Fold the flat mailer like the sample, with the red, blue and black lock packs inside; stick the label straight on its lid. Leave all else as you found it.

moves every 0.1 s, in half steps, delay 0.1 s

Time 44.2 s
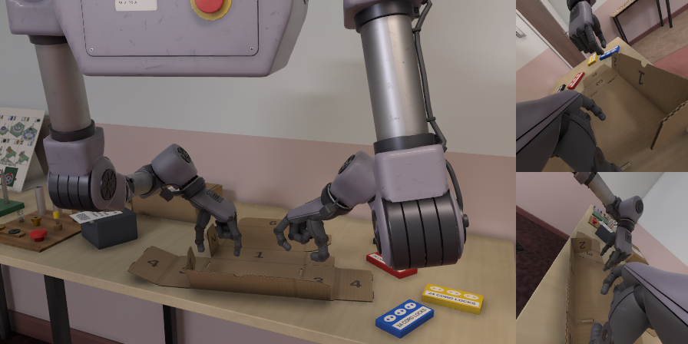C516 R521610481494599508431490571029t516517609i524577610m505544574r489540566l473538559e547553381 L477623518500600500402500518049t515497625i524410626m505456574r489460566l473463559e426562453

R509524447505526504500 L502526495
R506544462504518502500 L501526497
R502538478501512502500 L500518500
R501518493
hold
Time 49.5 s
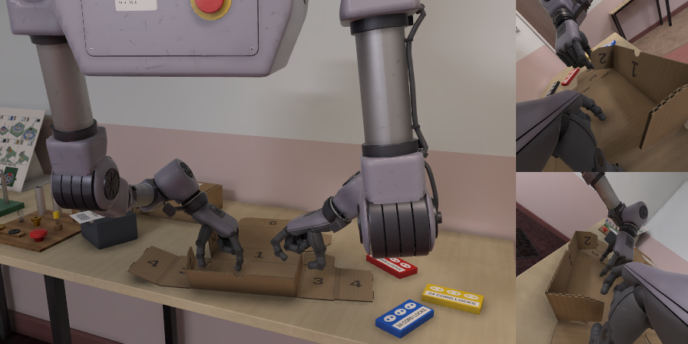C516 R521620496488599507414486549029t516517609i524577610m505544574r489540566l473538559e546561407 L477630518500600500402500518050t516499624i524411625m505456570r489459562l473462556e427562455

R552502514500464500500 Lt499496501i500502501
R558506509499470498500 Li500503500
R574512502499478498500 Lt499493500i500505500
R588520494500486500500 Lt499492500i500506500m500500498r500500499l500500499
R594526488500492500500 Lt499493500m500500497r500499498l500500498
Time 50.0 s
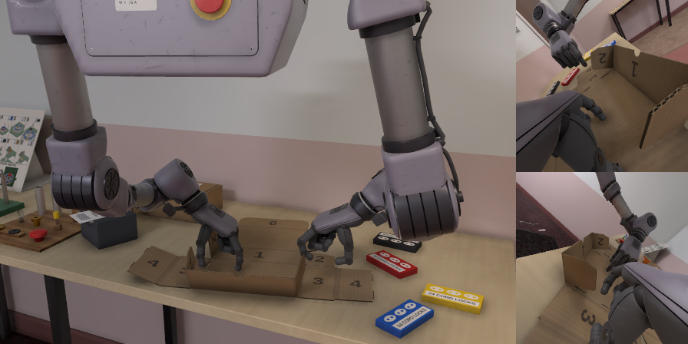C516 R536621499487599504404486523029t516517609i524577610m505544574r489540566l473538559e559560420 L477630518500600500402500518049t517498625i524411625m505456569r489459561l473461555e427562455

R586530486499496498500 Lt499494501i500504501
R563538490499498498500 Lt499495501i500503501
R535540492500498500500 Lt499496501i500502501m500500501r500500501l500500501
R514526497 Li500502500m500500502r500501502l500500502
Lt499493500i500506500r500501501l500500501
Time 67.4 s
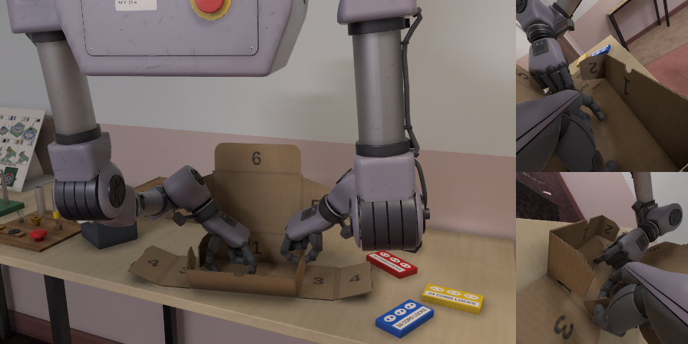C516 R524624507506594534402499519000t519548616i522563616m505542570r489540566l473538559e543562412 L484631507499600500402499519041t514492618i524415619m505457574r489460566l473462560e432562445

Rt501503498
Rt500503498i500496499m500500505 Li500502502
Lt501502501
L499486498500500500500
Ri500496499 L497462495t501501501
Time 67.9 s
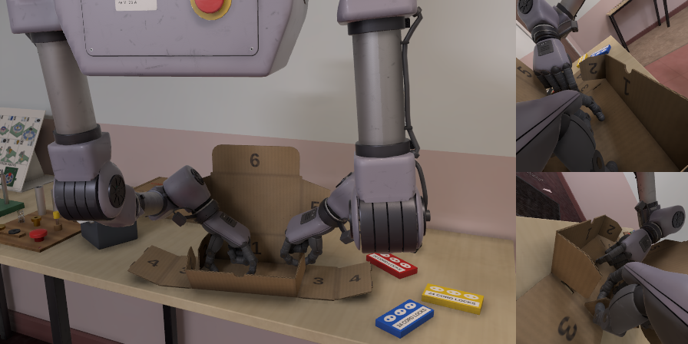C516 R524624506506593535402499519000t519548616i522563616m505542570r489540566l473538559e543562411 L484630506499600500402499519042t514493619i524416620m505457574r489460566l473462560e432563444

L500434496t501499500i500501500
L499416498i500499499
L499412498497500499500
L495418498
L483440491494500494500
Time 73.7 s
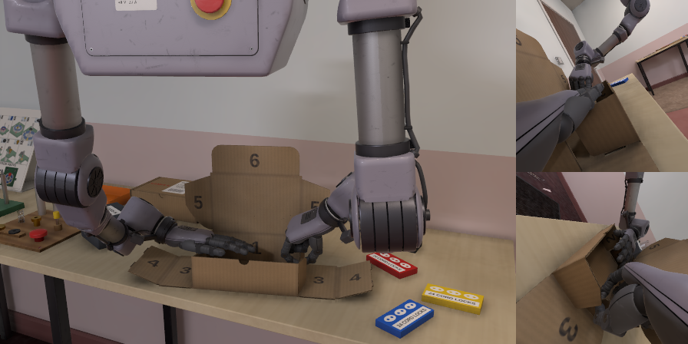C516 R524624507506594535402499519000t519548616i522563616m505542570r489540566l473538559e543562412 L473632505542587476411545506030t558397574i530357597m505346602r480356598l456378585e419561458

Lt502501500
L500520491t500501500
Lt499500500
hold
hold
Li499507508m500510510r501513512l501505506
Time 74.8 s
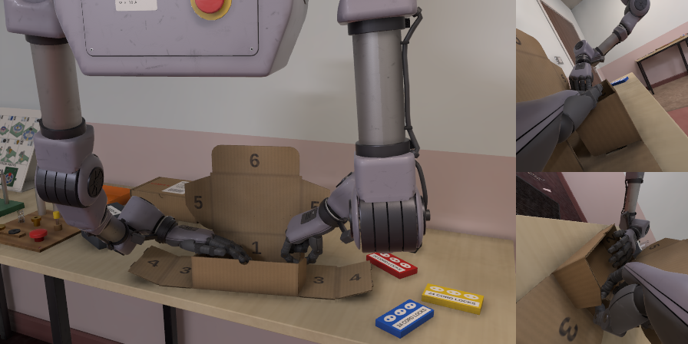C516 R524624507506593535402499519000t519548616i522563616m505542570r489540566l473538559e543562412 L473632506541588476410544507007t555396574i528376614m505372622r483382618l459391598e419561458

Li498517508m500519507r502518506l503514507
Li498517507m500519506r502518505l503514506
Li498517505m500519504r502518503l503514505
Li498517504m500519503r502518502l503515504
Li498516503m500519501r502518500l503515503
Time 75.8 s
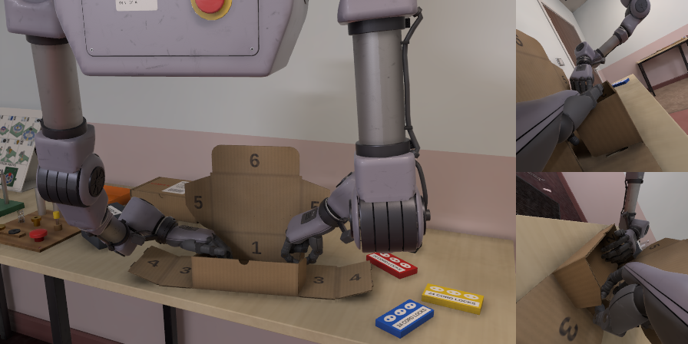C516 R524624507506594535402499519000t519547616i522563617m505542570r489540566l473538559e543562412 L474632506544586475412547506000t555396574i523427626m505419631r487425624l468436610e419561459

Rt500499500i500501500 Li499511499m500518496r501517496
Rt500499500i500502500 Lm500518496r501517495
Rt500497500i500503499
Rt499491497i500503497m500500503
Rt498488496i500502496
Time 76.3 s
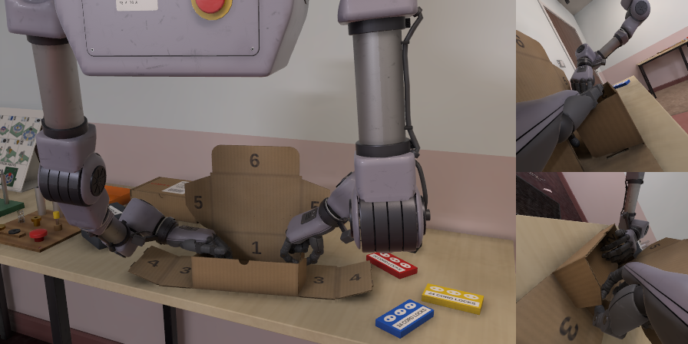C516 R524625507506594535402499519000t519544616i522566616m505542569r489540566l473538559e543562412 L475632506545586475412548506000t556396574i522438625m505423631r487430622l469437610e420560459

Rt498487495i501502496m500502505
R499508498t498488497i501504497m500502506
Rt499488497i501507498m500502507
Rt499488499i501509499
Rt499489499i501510503m500501506
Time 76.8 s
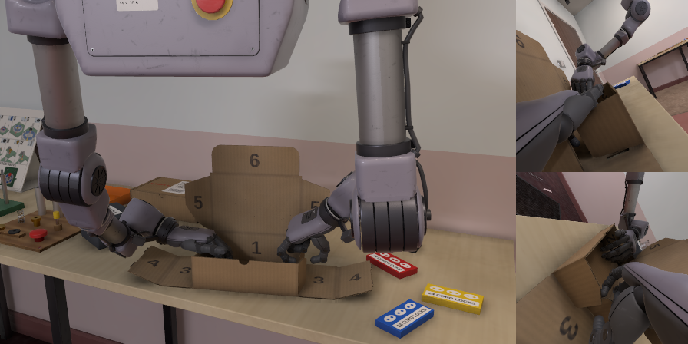C516 R524624507506594535402499519021t516523609i523574610m505543572r489540566l473538559e543562411 L475632506545586475413548506000t556396574i522438625m505423631r487431622l469437610e420560459

Rt500489504i501509508m500501506
Rt500491505i501507507m500501506
Ri500502503m500501506
Ri500499499
Ri500498498
R500510500
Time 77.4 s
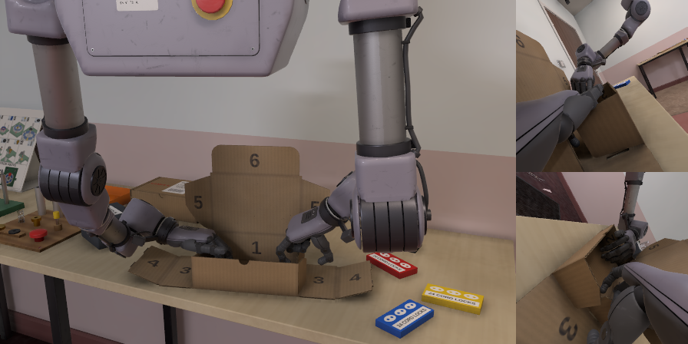C516 R524624506506594535402499519037t515510614i524582616m505543575r489540566l473538559e543562411 L475632506545586475413548506000t556396574i522438625m505423631r487431622l469437610e420560459

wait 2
R497508499
R499502498
R498494497496500498500
R497468490493498499500
R493440483489498501500m500500499
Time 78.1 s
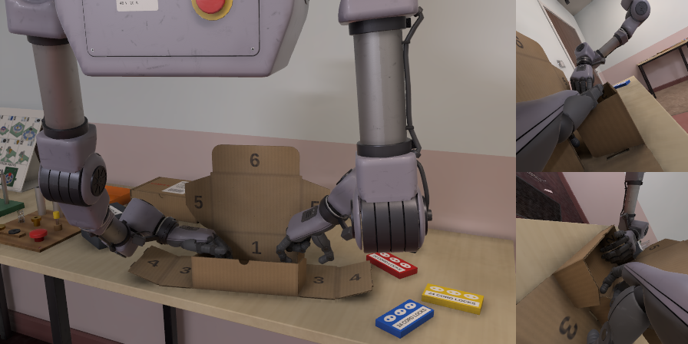C516 R524621506506594533402500519038t516510614i524582616m505544579r489540566l473538559e544562411 L475632506545586475412548507000t556396574i522438625m505423631r487431622l469437610e420561459

R503428477485498502500m500499496
R517432474482498501500
R546454476478498498500
R571480476475500496500m500500499
R590496477473502497500
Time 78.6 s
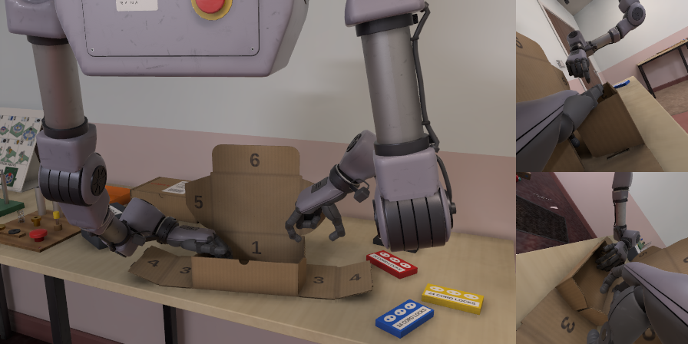C516 R534607499507598516402504517037t516510614i524582616m505543575r489540566l473538559e556560412 L475632506545586475412548507000t556397574i522438625m505424631r487431622l469437610e420560459

R597504477473502497500
R597510477476502495500
R596514478482500492500
R596520478489500488500
R597524480494500485500
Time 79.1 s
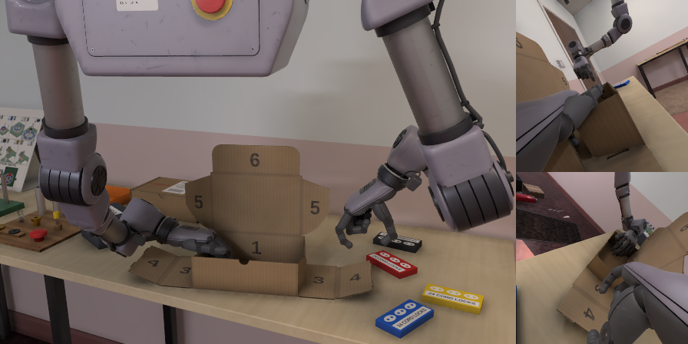C516 R561609493513599498402513517037t516510614i524582616m505543575r489540566l473538559e575553415 L475632506545586475412548507000t556397574i522438625m505424631r487432622l469437610e420560459

R594528479498500485500
R593526482498500485500
R595528481498500485500
R587526483497500486500
R554516486
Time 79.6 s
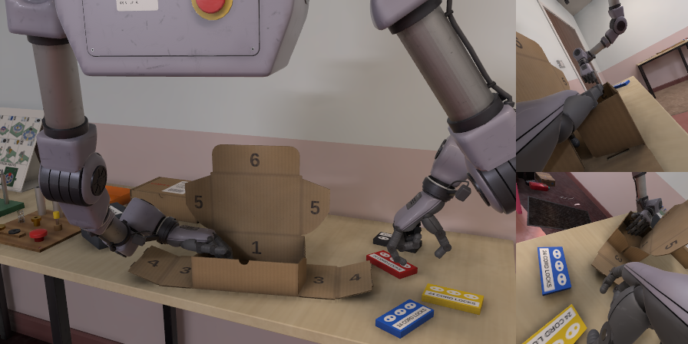C516 R587616488526596495405526516037t516510614i524582616m505543575r489540566l473538559e586546415 L475632506545586475412548507000t556397574i522438625m505424631r487432622l469437610e420560459

R517506493500500496500
hold
R495502498
hold
hold
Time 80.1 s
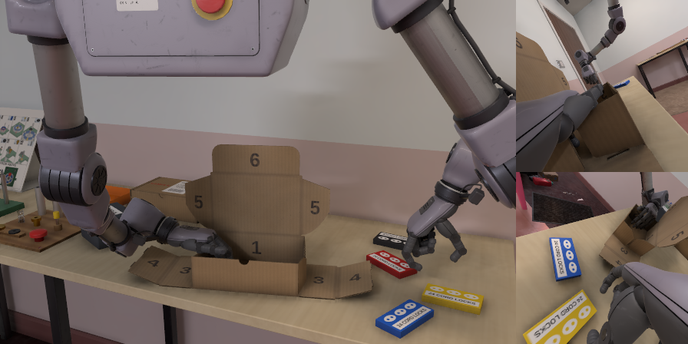C516 R590617487528596495406528516037t516510614i524582616m505543575r489540566l473538559e587546414 L475632506545586475412548507000t556397574i522438625m505424631r487432622l469437610e420560459

R495502498
R494502497
R494502497
hold
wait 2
Rt509506502i501507501m500500503
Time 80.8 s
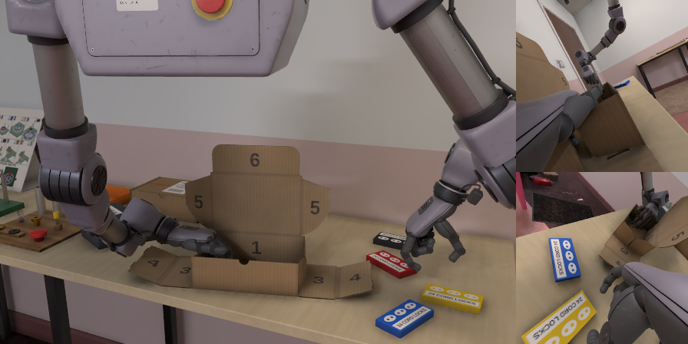C516 R589617487528596495406528516037t516510614i524582616m505543575r489540566l473538559e587546414 L475632506545586475412548507000t556397574i522438625m505424631r487432622l469437610e420560459

Rt534523501i502524502m500506524r500500513l500499504
Rt550547489i505546492m500543549r499518542l500504524
Rt541564472i505547483m500596531r495566550l493537544
Rt508568461i504533481m500599498r492596520l485574528
Rt487548470i501512490m500562476r493578489l484576498
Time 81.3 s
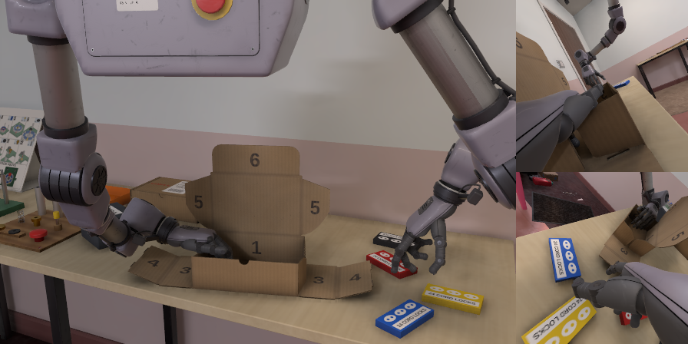C516 R589617487528596495406528516042t574568597i529634606m505615625r486583621l470558600e587546414 L475632506545586475412548507000t556397574i522438625m505424631r487432622l469437610e420560459

Ri501505495m500520484r496536481l491541485
Rm500505495r499510492l497512491
R496504498t495503499r499506495l499506494
R494518497501500502500i500501498r499505495
R492536498500500504500
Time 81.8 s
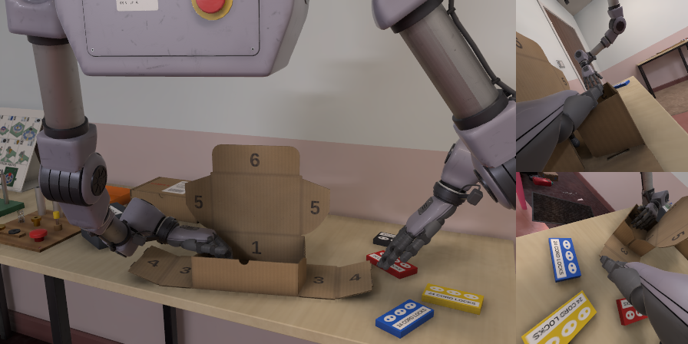C516 R589617487528596495405528516030t556604574i530643597m505653602r480643600l456620587e587546414 L475632506545586475412548507000t556397574i522438625m505424631r487432622l469437610e420560459

R490548499500500504500i500502498
R488548500500500504500t501499500i500501498
R477538499501500506500i500502498
R463522503502500508500t500499500i500499500
R452512504500500509500t500501500
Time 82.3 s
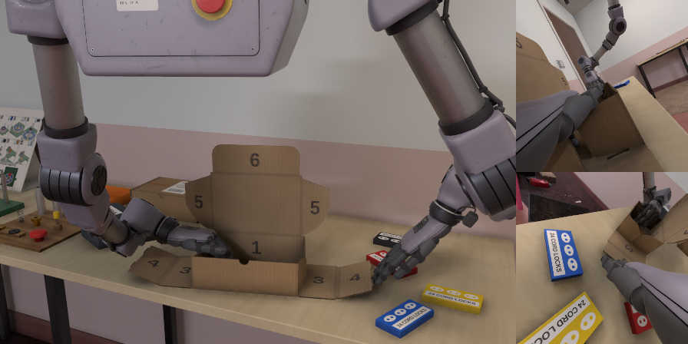C516 R585628488523597496404523517030t556603574i530644596m505653602r480645597l456622586e582549417 L475632506545586475412548507000t556397574i522438625m505424631r487432622l469437610e420560459

R448508506500500509500m500501499
R447508507502500508500m500501498
R448508506501500506500i500499501m500501498
R450506505501500506500i500501500
R453502506m500501499
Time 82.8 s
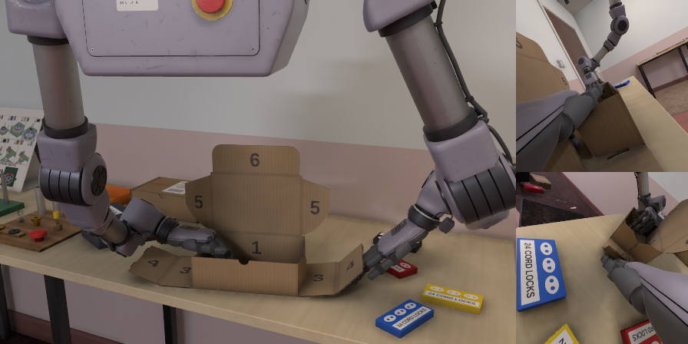C516 R571630491516599497403516517029t556604574i530643597m505653602r480645597l456622585e574554418 L475632506545586475412548507000t556397574i522438625m505424631r487432622l469437610e420560459

R458498503500500504500
R460492502
R464484502
R469478502m500504495
R471474502
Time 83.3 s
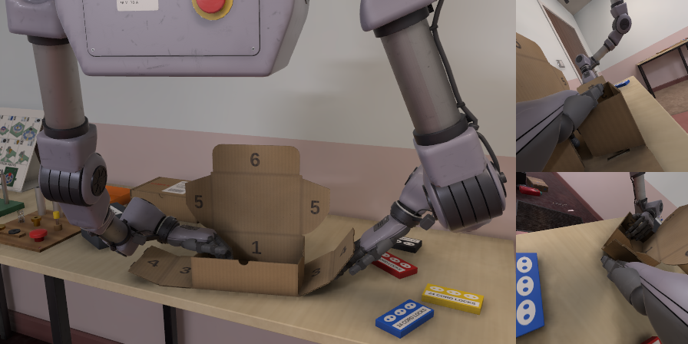C516 R563627492514599498403515517029t556604574i530643597m505652603r480645597l456622585e570556417 L475632506544586474412548507000t556397574i522438625m505425630r487433622l469437610e420560459

R473474501500500504500m500504496
R473472501501500506500
R478468501500500509500m500502497
R476460502501500511500m500501498
R478454501501500511500m500503496
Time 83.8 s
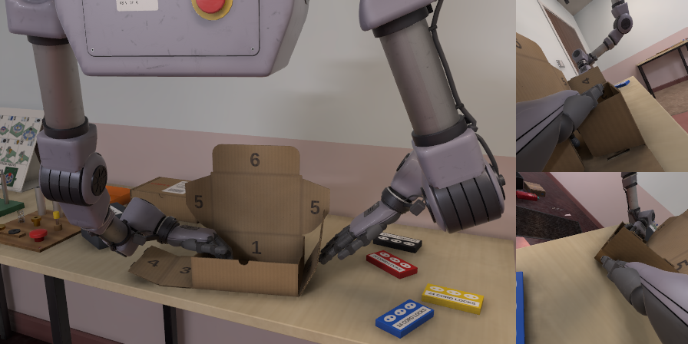C516 R557619493510599498402510517029t556604574i530643597m505652604r480645597l456622585e570556416 L475632506545586474412548507000t556397574i522438625m505425630r487433622l469437610e420560459

R477454499502500512500m500505493
R477454499501500513500m500505492
R482470501501500511500m500504493
R491490500m500504493
Rm500504493
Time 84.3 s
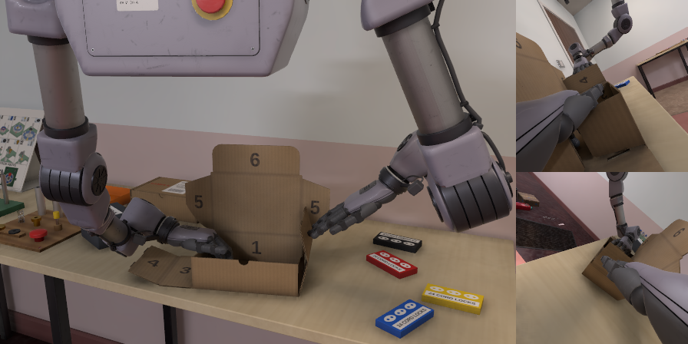C516 R552608494501600500401501517029t556604574i530643597m505653603r480645597l456622585e572555415 L475632506545586474412548507000t556397574i522438625m505425630r487433622l469437610e420560459

Rm500503493
Rm500503493
hold
Rt501499501i500499501m500498504
Rt515486508i499492508m500497505r500499501
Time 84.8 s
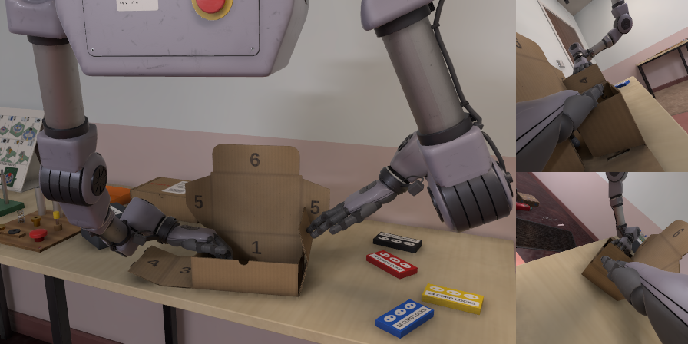C516 R552609494501600500401501517030t556604574i530643597m505655597r480645597l456622585e572555415 L475632506545586474412548507000t556397574i522438625m505425630r487433622l469437610e420560459

Rt523459526i498482517m500480519r501491509l500498503
Rt506430542i497475520m500471520r502478518l501495506
Rt466413542i497476516m500462518r503473519l503488512
Rt441425523i498480511m500472509r502481511l504483514
Rt456458507m500484504r502483507
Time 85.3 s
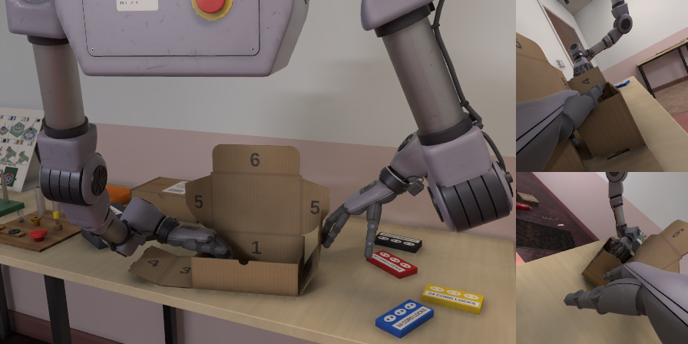C516 R552609494501600500401501517088t541508626i527611622m505612624r483617618l459610598e572555415 L475632506545586474412548507000t556397574i522438625m505425630r487433622l469437610e420560459

Rt480479497m500491501
Rt490492498l501497502
R493498499500500504500t493502500i499493502m500496500r500495500l501497502
R484490509502500515500t495508501i499490501m500496500r501493500l501495503
R476490514504500523500t498511501i499489501m500494500r501491500l501493503
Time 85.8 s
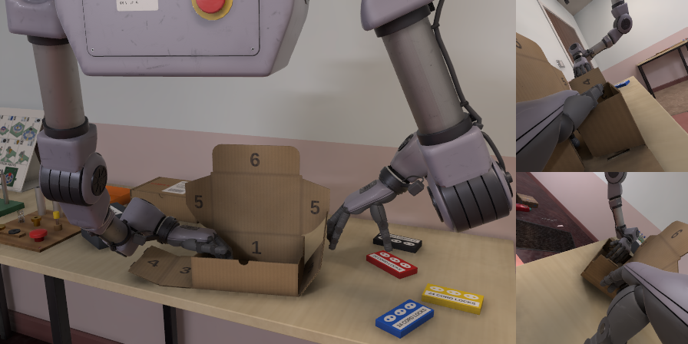C516 R552608494498600500401498517095t516492624i526602625m505602625r484604622l460601604e572555415 L475632506545586474412548507000t556397574i522438625m505425630r487433622l469437610e420560459

R469500511504500528500t500511500i499490500m500492500r501490500l501493503
R466510505504500528500t500509500i499490500m500491500r501490500l501494503
R467512503504500528500t500509500i499490500m500490500r501490500l501494503
R467514503504500528500t500504500i500497500m500494500r500495500l502492502
R467514503505500525500t500503500i500497500m500495500r500495500l502491501
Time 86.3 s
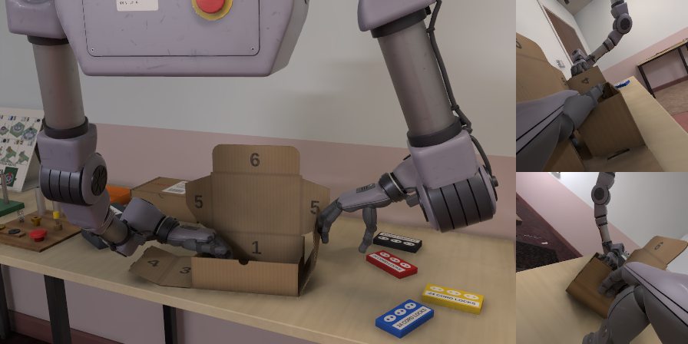C516 R543608497473596504405473516063t515508625i524585626m505588625r486588622l463591609e568556418 L475632506545586474412548507000t556397574i522438625m505425630r487433622l469437610e420560459

R464516502504500523500t500501500i500499500m500499500r500495500l501497500
R464516502503500521500t500512499i499493499m500497499l500499499
R465516504503500517500t501525496i499486498m500494499
R465516504503500514500t500498500i500501500m500499500
R463514503503500514500m500501501
